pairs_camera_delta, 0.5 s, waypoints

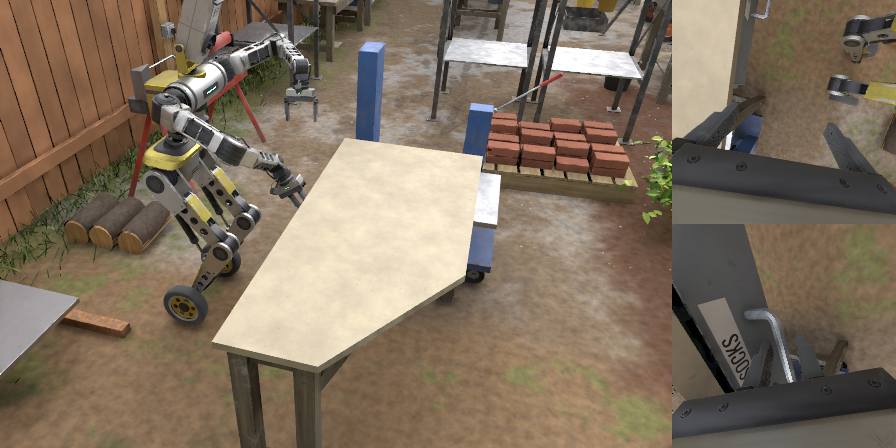R -123 -70 2129, 54 77 33, -79 34 51, 30. L -143 -437 2238, 0 93 37, -96 -10 26, 110. Base. Camera 1803, 1 -83 -56

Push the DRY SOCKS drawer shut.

R: position x=-27 y=-36 z=-14 rotation rx=+0.1 ry=+0.1 rz=+0.0 | L: position x=+0 y=+0 z=+0 | base forward=+0 left=+0 turn_left=+0.0
